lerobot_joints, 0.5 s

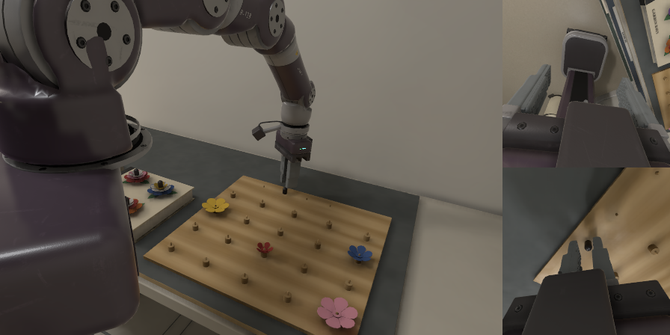R joints 53 78 11 45 1 46 37, 380 -617 56, 0 1 -100, -100 2 0, 20. L joints -29 23 3 124 0 30 29, 349 29 276, 0 0 -100, 0 -100 0, 94. Torso joints 840. Base. Camera -285 -218 469, 82 -36 -44, -39 -92 4
{"right_j1.pos": 53.3, "right_j2.pos": 77.8, "right_j3.pos": 11.3, "right_j4.pos": 44.9, "right_j5.pos": 0.5, "right_j6.pos": 46.2, "right_j7.pos": 37.2, "right_grip.pos": 21, "left_j1.pos": -28.8, "left_j2.pos": 23.1, "left_j3.pos": 2.6, "left_j4.pos": 124.1, "left_j5.pos": 0.0, "left_j6.pos": 30.1, "left_j7.pos": 28.8, "left_grip.pos": 100, "t1.pos": 839.5, "forward.pos": 0.0, "left.pos": 0.0, "turn_left.pos": 0.0}

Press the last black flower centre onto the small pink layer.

{"right_j1.pos": 53.4, "right_j2.pos": 80.9, "right_j3.pos": 10.7, "right_j4.pos": 42.7, "right_j5.pos": 0.5, "right_j6.pos": 45.8, "right_j7.pos": 37.2, "right_grip.pos": 21, "left_j1.pos": -28.8, "left_j2.pos": 23.1, "left_j3.pos": 2.6, "left_j4.pos": 124.1, "left_j5.pos": 0.0, "left_j6.pos": 30.1, "left_j7.pos": 28.8, "left_grip.pos": 100, "t1.pos": 839.6, "forward.pos": 0.1, "left.pos": 0.0, "turn_left.pos": 0.0}
